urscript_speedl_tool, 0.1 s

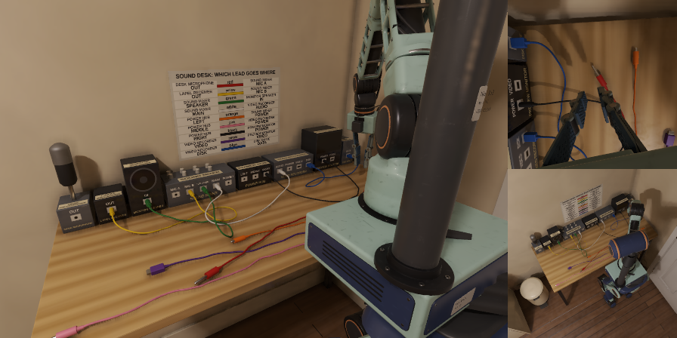R 388 346 951, 12 99 11, 66 1 -75, 25. Base. Camera 437, -1 36 93, 100 2 0

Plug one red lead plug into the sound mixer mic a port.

speedl(in_tool([0.057, 0.055, 0.016, -0.06, 0.03, 0.41]), a=5)
rq_move(209)
set_base([0.000, 0.000, 0.00])
